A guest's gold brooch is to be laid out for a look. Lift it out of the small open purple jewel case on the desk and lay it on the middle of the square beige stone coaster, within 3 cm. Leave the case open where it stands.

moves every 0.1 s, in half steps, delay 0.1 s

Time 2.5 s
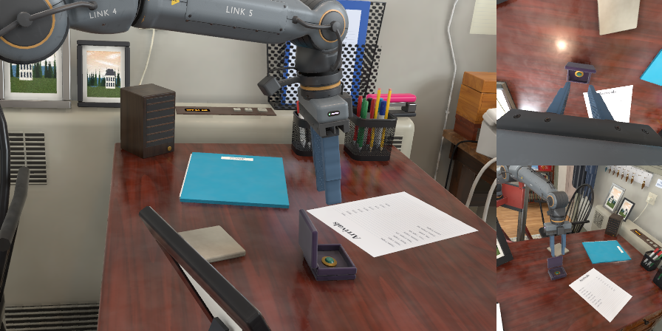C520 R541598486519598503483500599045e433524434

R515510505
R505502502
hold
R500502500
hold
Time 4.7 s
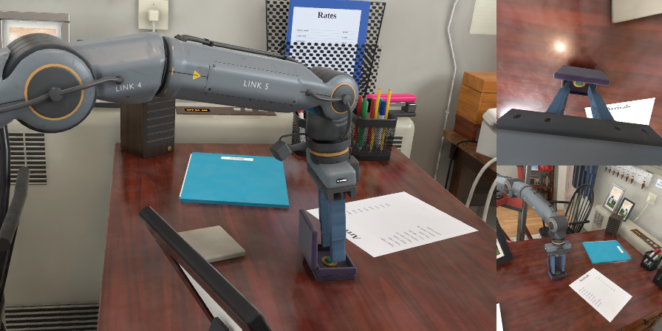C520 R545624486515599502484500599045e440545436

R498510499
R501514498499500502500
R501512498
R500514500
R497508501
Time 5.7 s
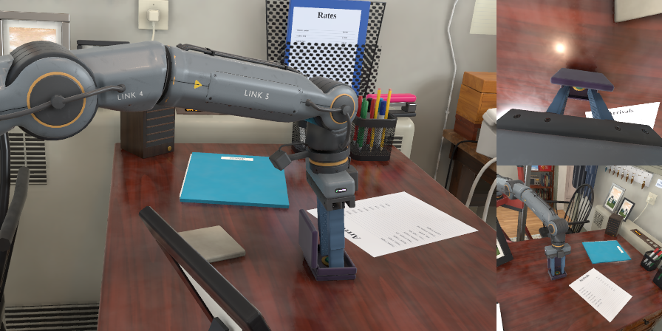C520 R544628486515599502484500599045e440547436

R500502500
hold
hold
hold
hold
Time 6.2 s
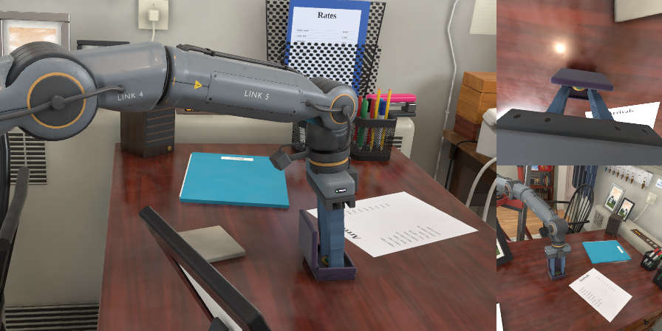C520 R544628486515599502484500599045e441547436

hold
R498502499500500500494
R498500499
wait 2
R500500500500500500494
R500502500500500500494
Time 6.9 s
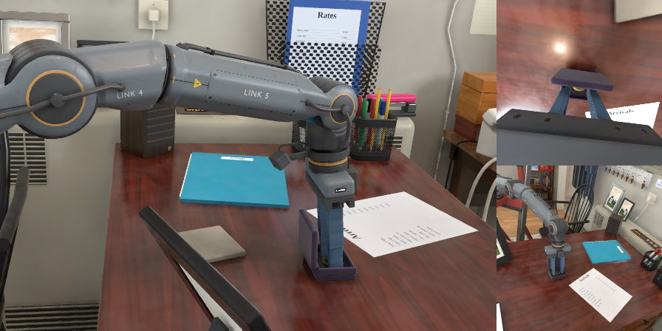C520 R544628486515599502484500599039e440547436

R500502500500500500494
R500502500500500500494
hold
R500502500500500500494
R501504498500500500494
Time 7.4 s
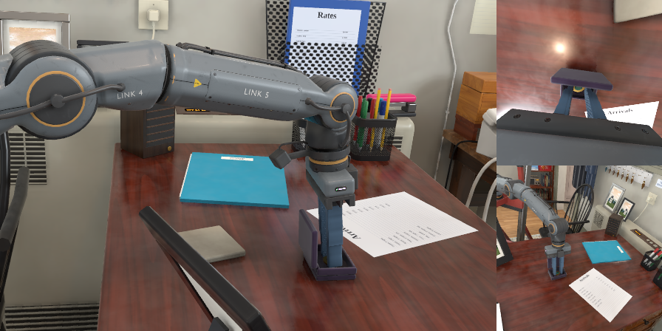C520 R544627486515599502484500599027e440547436

hold
R500506500500500500494
hold
R500502500500500500495
hold
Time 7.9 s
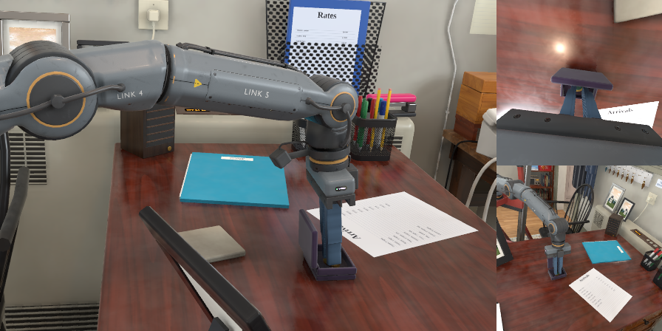C520 R544627486515599502484500599015e440547436

R500502500500500500497
hold
R500502500500500500497
R500502500500500500540
R500500500500500500540
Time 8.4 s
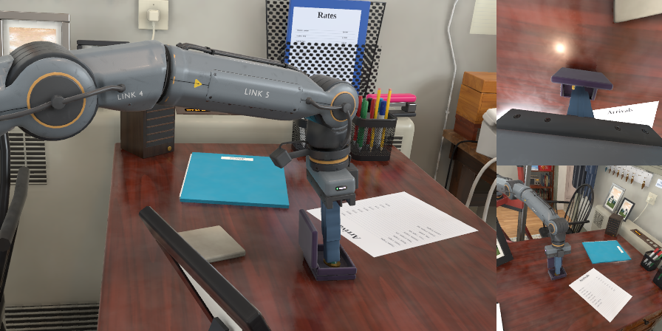C520 R544627486514599502484500599000e441547436

R500496500500500500540
R500494500500500500540
R500494500500500500533
hold
hold
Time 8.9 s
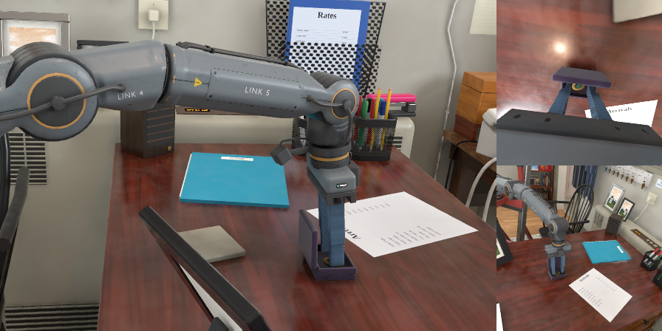C520 R544626486514599502484500599040e441548436

hold
hold
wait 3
R498502499
hold
hold
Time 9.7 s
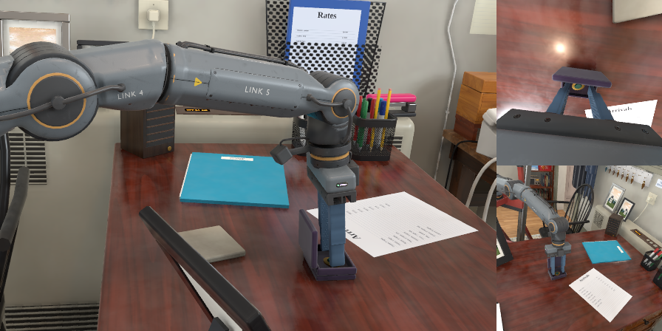C520 R544626486514599502484500599045e440547436

R500502500
R501504498501500498500
R503506497
R505506498
R505510498
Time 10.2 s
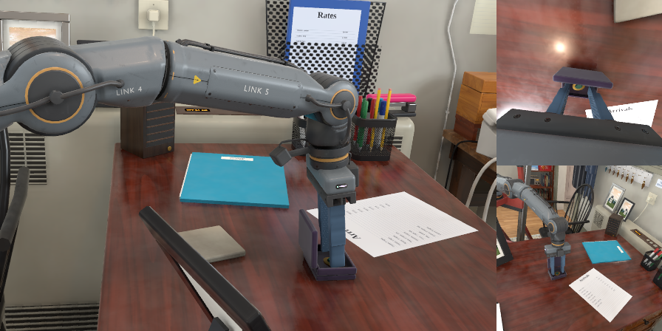C520 R545626486515599502484500599045e440546436

R503510497
R503508499
R500508500
R500508500
R500506500
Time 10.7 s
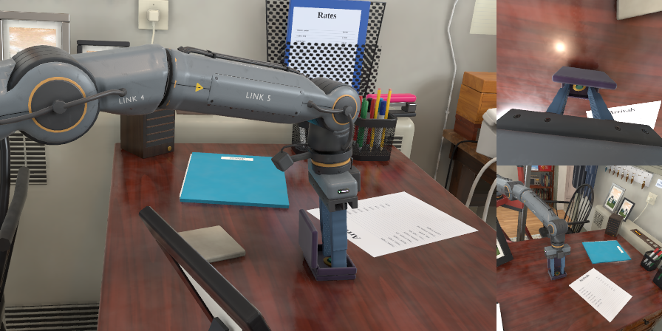C520 R545628485515599502484500599045e441549436

R500502500
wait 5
R500502500500500500496
hold
hold
hold
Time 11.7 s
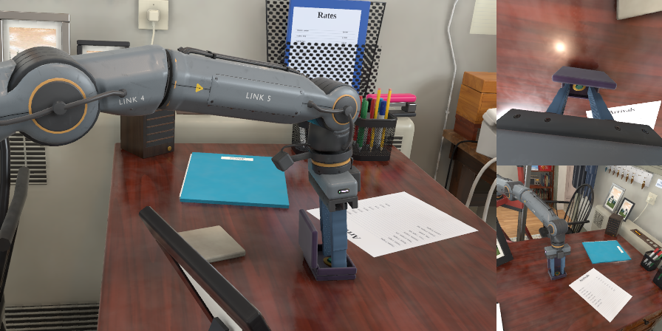C520 R546628485515599502484500599045e441549436

R500502500500500500496
hold
R500502500501500498496
hold
R498502499500500500496
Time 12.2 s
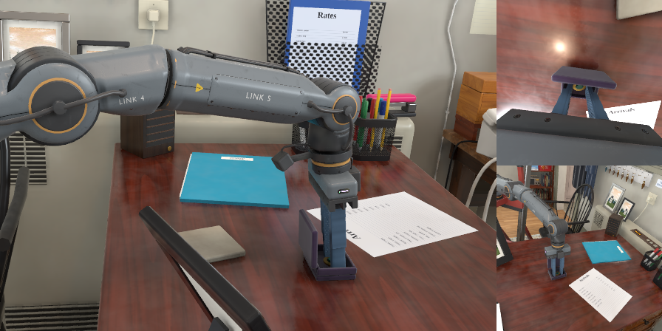C520 R546628485515599503484500599033e441548436

hold
R500502500500500500496
hold
R500506500500500500496
hold
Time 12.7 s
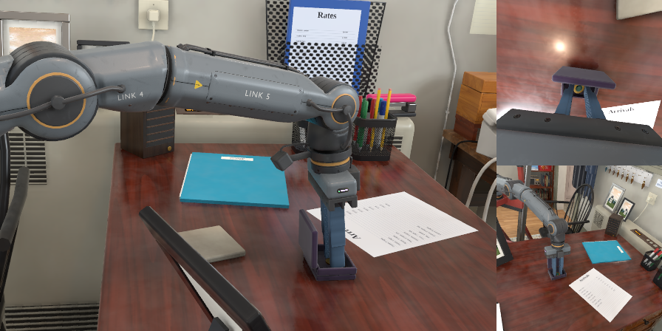C520 R546628485516599503484500599025e441547436

R501508498500500500496
hold
R499508497499500502496
hold
R500508500500500500496
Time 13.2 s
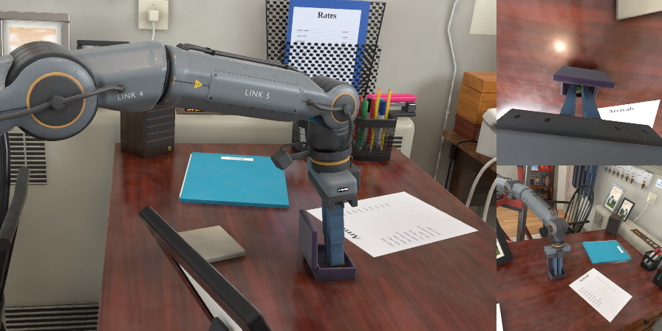C520 R546627485515599503484500599014e441548436

hold
R500510500500500500497
hold
R501510498500500500497
hold
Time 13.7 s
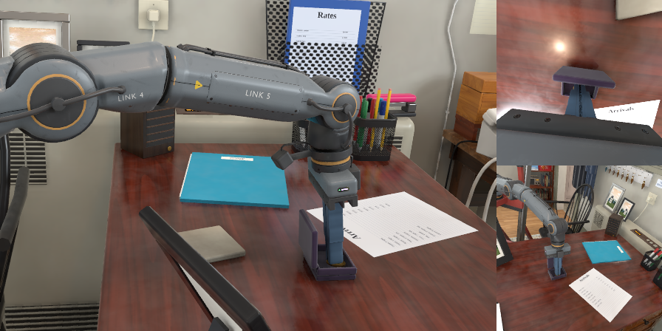C520 R545627485515599503484500599003e441548436

hold
R498508499
R496508498499500502500
R494508499
R492508499499500502500
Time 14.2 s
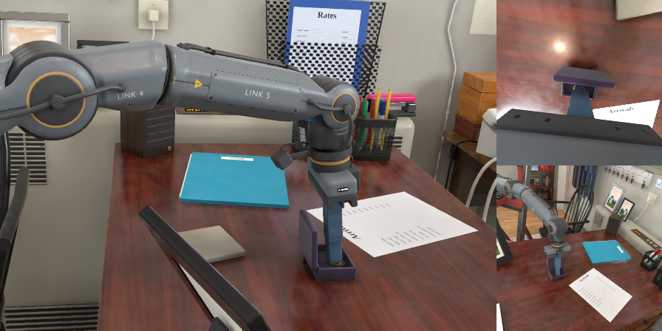C520 R545627485515599503484500599000e441547436

R492508499498500504500
R492508499
R491508500501500503500
R489506500500500504500
R489506500
